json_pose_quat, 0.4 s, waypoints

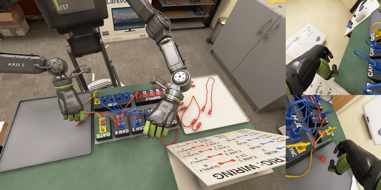R 467 -166 75, 5 -27 -96, 98 18 0, 14, tips 17 27 106, 18 67 108, 6 44 74, -10 40 66, -21 39 60. L 705 69 149, 41 -35 -84, -29 82 -49, 13, tips 17 -27 107, 17 -67 108, 6 -43 75, -10 -40 66, -21 -39 60. Base. Camera 812 -51 625, -48 29 -82, 46 89 5
{"right": {"position": [0.467, -0.166, 0.075], "rotation": [0.110, 0.632, 0.762, -0.089], "gripper": 0.014, "thumb": [0.017, 0.027, 0.106], "index": [0.018, 0.067, 0.108], "middle": [0.006, 0.044, 0.074], "ring": [-0.010, 0.040, 0.066], "little": [-0.021, 0.039, 0.060]}, "left": {"position": [0.705, 0.069, 0.149], "rotation": [0.174, -0.194, 0.939, -0.224], "gripper": 0.013, "thumb": [0.017, -0.027, 0.107], "index": [0.017, -0.067, 0.108], "middle": [0.006, -0.043, 0.075], "ring": [-0.010, -0.040, 0.066], "little": [-0.021, -0.039, 0.060]}, "base": [0.000, 0.000, 0.000]}

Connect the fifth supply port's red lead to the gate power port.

{"right": {"position": [0.461, -0.166, 0.003], "rotation": [0.285, 0.576, 0.731, -0.231], "thumb": [0.017, 0.026, 0.106], "little": [-0.022, 0.039, 0.059]}, "left": {"ring": [-0.010, -0.040, 0.067]}}
